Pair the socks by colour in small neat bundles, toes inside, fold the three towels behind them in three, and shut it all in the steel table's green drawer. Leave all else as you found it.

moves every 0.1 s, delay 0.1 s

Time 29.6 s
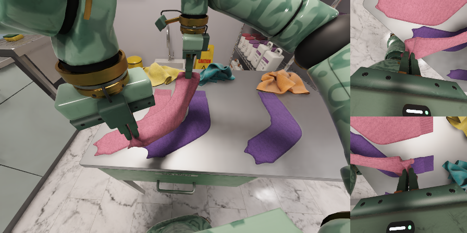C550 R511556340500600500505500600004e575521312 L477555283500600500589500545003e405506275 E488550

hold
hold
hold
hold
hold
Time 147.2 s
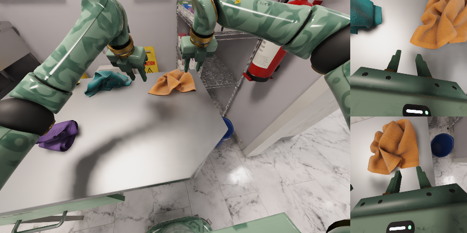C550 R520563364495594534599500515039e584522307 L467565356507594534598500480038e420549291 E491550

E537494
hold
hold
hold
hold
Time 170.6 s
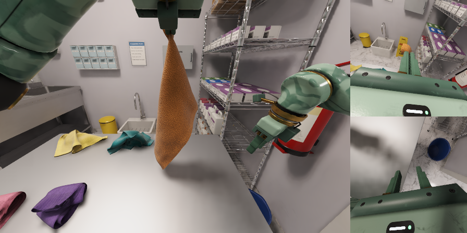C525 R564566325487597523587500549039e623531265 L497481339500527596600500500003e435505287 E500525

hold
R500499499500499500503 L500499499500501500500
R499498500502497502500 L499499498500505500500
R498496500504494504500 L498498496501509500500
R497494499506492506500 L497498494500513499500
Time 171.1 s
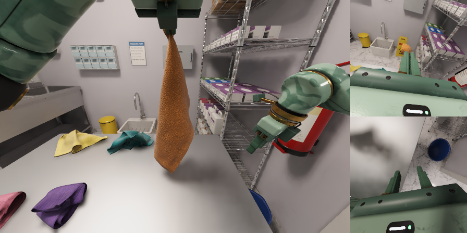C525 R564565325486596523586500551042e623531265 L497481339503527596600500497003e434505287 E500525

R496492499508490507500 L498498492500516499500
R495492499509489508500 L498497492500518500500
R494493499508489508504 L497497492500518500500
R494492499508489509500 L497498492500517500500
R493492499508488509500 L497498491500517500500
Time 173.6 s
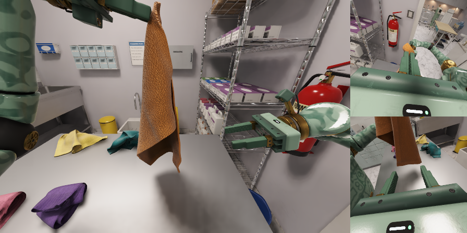C525 R536548317404527509510500600059e630551255 L488479320596525509509500400003e417533295 E500525

L500500499
hold
hold
hold
hold
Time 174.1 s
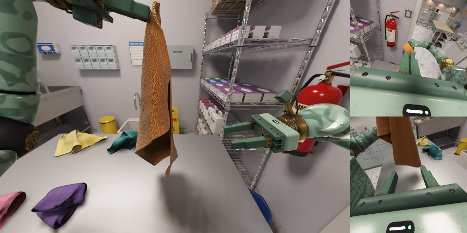C525 R536548317404526508509500600059e630552255 L487479320596525508508500400003e417533295 E500525

hold
hold
hold
hold
hold
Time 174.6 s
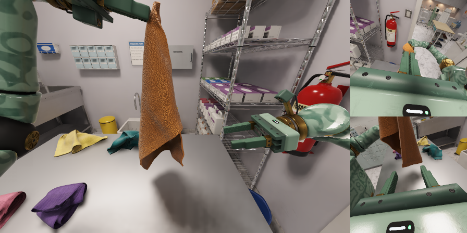C525 R536548317404526509509500600059e630552255 L487479320596525508508500400003e417533295 E500525

hold
hold
hold
hold
hold
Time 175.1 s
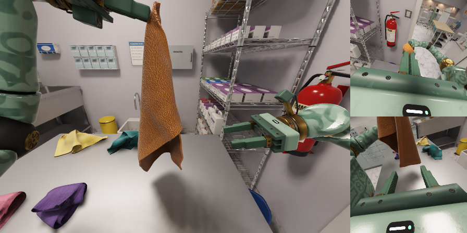C525 R536548317404526509509500600059e630552255 L487479320596525508508500400003e417533295 E500525

hold
hold
hold
hold
hold
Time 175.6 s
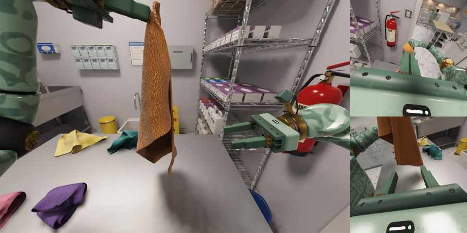C525 R536548317404526509509500600059e630552255 L487479320596525508508500400003e417533295 E500525

hold
hold
hold
hold
hold
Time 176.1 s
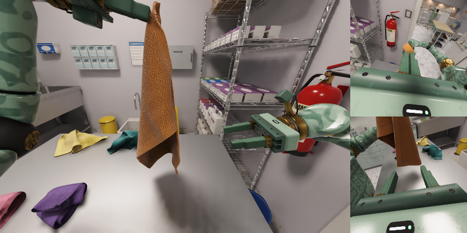C525 R536548317404526509509500600059e630552255 L487479320596525508508500400003e417533295 E500525

hold
hold
hold
hold
hold
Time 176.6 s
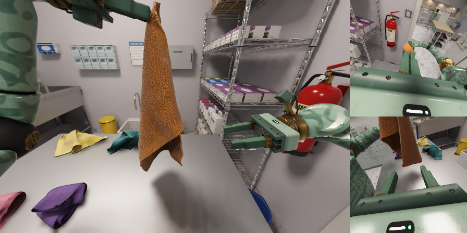C525 R536548317404526509509500600059e630552255 L487479320596525508508500400003e417533295 E500525

hold
hold
hold
hold
hold
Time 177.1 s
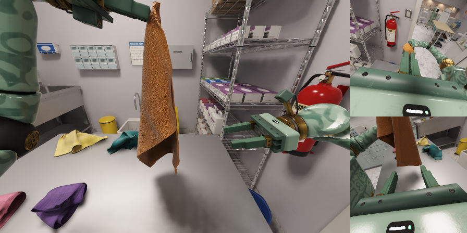C525 R536548317404526509509500600059e630552255 L487479320596525508508500400003e417533295 E500525

hold
hold
hold
hold
hold
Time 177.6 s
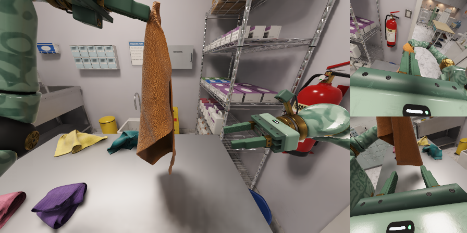C525 R536548317404526509509500600059e630552255 L487479320596525508508500400003e417533295 E500525

hold
hold
hold
hold
hold
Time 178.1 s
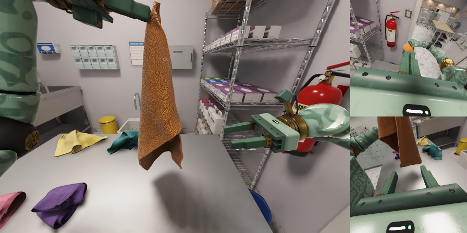C525 R536548317404526509509500600059e630552255 L487479320596525508508500400003e417533295 E500525

hold
hold
hold
hold
hold
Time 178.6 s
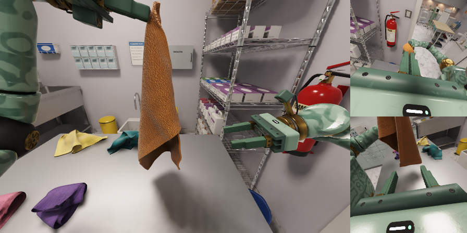C525 R536548317404526509509500600059e630552255 L487479320596525508508500400003e417533295 E500525

hold
hold
hold
hold
hold
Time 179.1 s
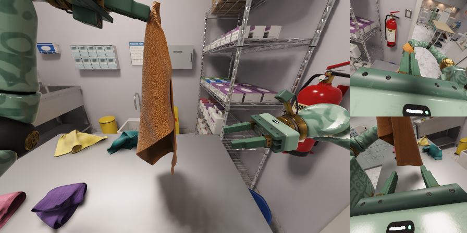C525 R536548317404526509509500600059e630552255 L487479320596525508508500400003e417533295 E500525

hold
hold
hold
hold
hold
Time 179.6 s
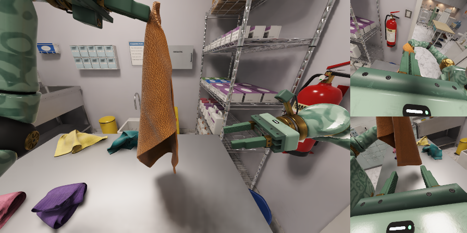C525 R536548317404526509509500600059e630552255 L487479320596525508508500400003e417533295 E500525

hold
hold
hold
hold
hold
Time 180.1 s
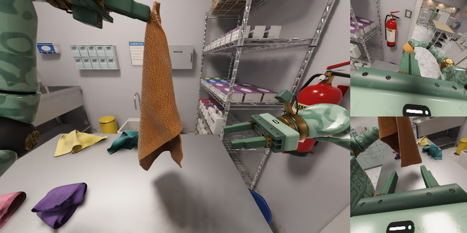C525 R536548317404526509509500600059e630552255 L487479320596525508508500400003e417533295 E500525

hold
hold
hold
hold
hold
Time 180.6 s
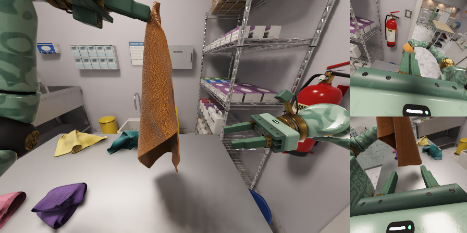C525 R536548317404526509509500600059e630552255 L487479320596525508508500400003e417533295 E500525

hold
hold
hold
hold
hold
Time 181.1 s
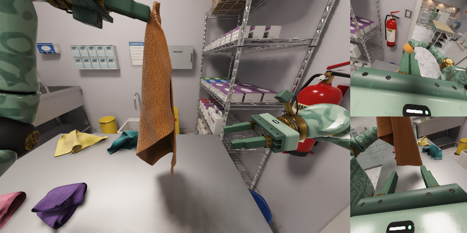C525 R536548317404526509509500600059e630552255 L487479320596525508508500400003e417533295 E500525

hold
hold
hold
hold
hold
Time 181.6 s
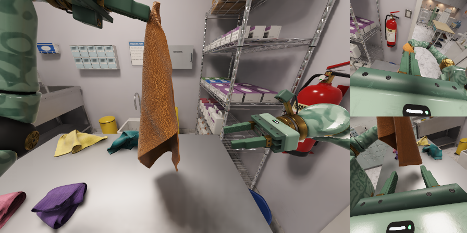C525 R536548317404526509509500600059e630552255 L487479320596525508508500400003e417533295 E500525

hold
hold
hold
hold
hold
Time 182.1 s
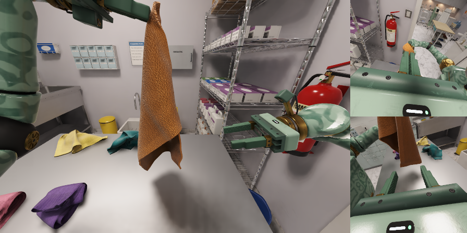C525 R536548317404526509509500600059e630552255 L487479320596525508508500400003e417533295 E500525

hold
hold
hold
hold
hold
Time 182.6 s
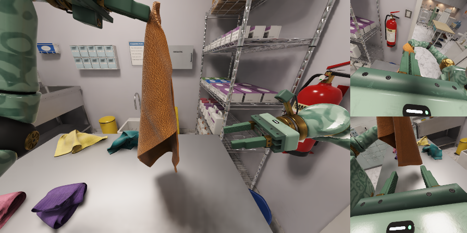C525 R536548317404526509509500600059e630552255 L487479320596525508508500400003e417533295 E500525

hold
hold
hold
hold
hold
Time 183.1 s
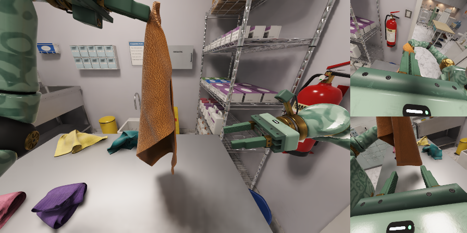C525 R536548317404526509509500600059e630552255 L487479320596525508508500400003e417533295 E500525

hold
hold
hold
hold
hold
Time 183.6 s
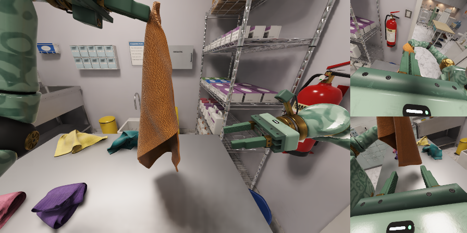C525 R536548317404526509509500600059e630552255 L487479320596525508508500400003e417533295 E500525

hold
hold
hold
hold
hold
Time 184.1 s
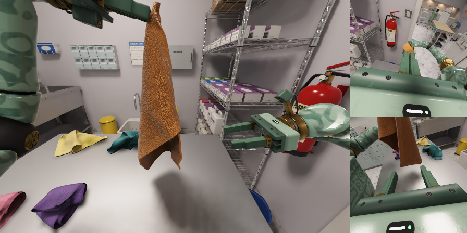C525 R536548317404526509509500600059e630552255 L487479320596525508508500400003e417533295 E500525

hold
hold
hold
hold
hold
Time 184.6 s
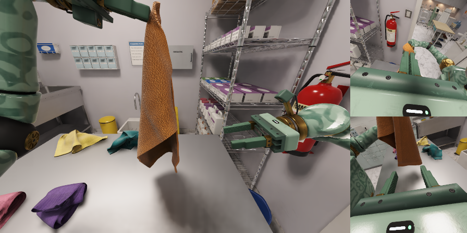C525 R536548317404526509509500600059e630552255 L487479320596525508508500400003e417533295 E500525

hold
hold
hold
hold
R498500494500504500503
R495502489500509500504
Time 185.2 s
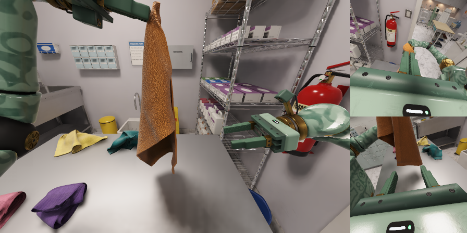C525 R536548317404526509509500600059e630552255 L487479320596525508508500400003e417533295 E500525

R493503485500513499500
R491504483499516498500
R489504483499517499500
R488505483500517499503
R487504485500516499500
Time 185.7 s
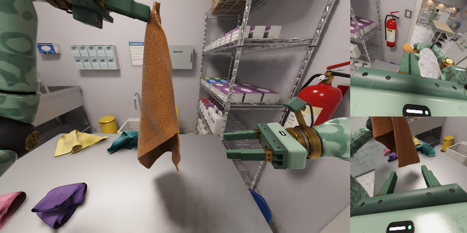C525 R532550310409528531532500595063e634549245 L487479320596525508508500400003e417533295 E500525

R488502488499513500500
R493501493499507501500
R498500498500503501500e499496500
hold
hold
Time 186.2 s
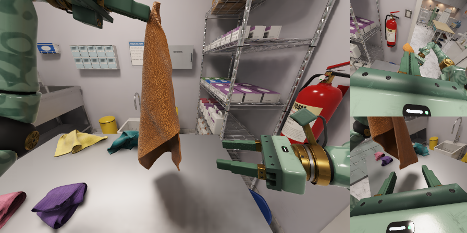C525 R527552305416528547549500587066e635546243 L487479320596525508508500400003e417533295 E500525

hold
hold
hold
hold
hold
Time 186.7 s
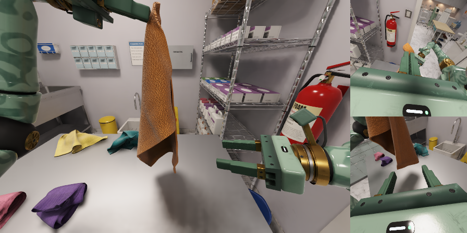C525 R527552305416528547549500587066e635546243 L487479320596525508508500400003e417533295 E500525

hold
hold
R499500501500500500504 L500499500500498500500
R497501503500501500500 L501500502500495500500
R496502505500502500500 L501500504500493500500
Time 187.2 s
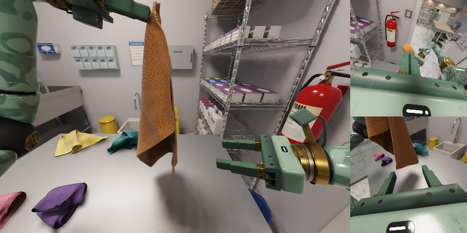C525 R527552306416528547549500587070e635546243 L487479320596525509509500400003e417533295 E500525

R496502506500503499500 L501500505500492500500
R496502506500503499500 L501500505500491500500
R495502506500503500500 L501500505500491500500
R495503507 L501500505500491500500
R495503507500502500500 L501500505500491500500
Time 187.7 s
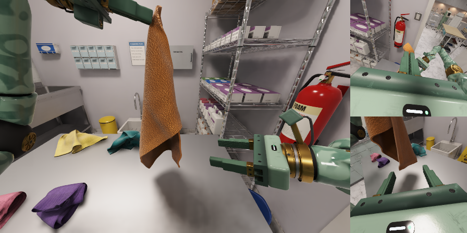C525 R525553309419529551553500585070e634546248 L488480323594526523523500403003e415533295 E500525

R496503506500503499500 L501500505500490500500
R496502506500503499500 L501500505501490500500
R496502506499503500500 L500500505501490500500
R495502507499503500500 L500500505500491500500
R495502507500503500500 L501500505500491500500
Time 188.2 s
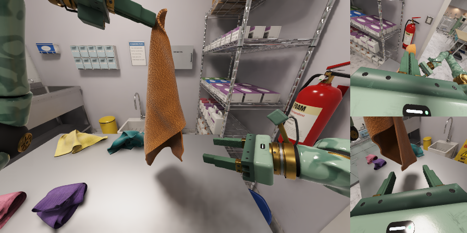C525 R523555313421530554557500582070e631548253 L489480326589525538540500408003e413533294 E500525

R496502506 L501500505500491500500
R496503506500502500500 L501500505500490500500
R496503506500503499500 L500500505500490500500
R495503507500503499500 L500500505500491500500
R495502506500503500500 L500500505500491500500
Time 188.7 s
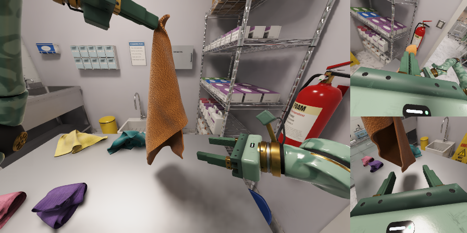C525 R520557317424530557560500580070e629549258 L489481329581525552554500416003e412531293 E500525

R496502506500503500500 L500500505500490500500
R496502506e495499508 L500500504500490501500
R495503506500502500500 L500500504500491501500
R496503507499503500500 L500501504500491500500
R496502506499503499500 L500500504500491500500
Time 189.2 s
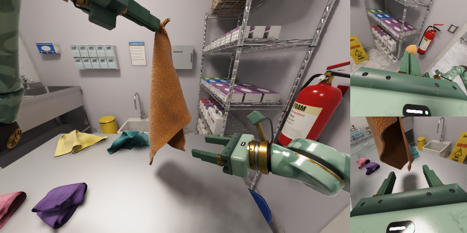C525 R518558320427530561564500577070e626550263 L489481332571526565567500426003e412529293 E500525

R496501505500502499500 L500499504500492500500
R497501503 L500499502500494500500
R498502503500501500500 L500500502500495500500
R499501502
R500500500500501500500
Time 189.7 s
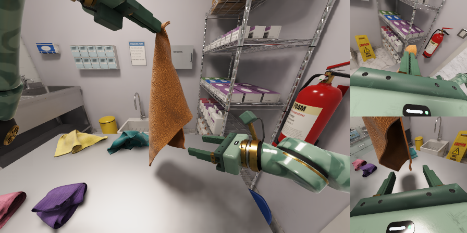C525 R516559323429532563566500575070e624551266 L489481334563526573576500435003e413526292 E500525

R500499499
hold
hold
hold
hold
